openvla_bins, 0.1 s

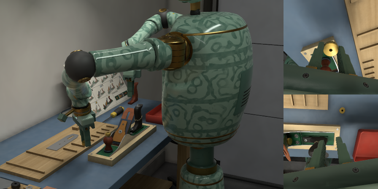R -50 -6 1900, -2 96 29, 20 -29 94, 24. L -212 177 1598, 6 91 40, -48 -33 82, 29. Base. Camera 1616, 0 -95 -30

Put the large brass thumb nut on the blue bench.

135 132 114 127 142 131 55 123 144 130 124 131 133 0 128 128 128
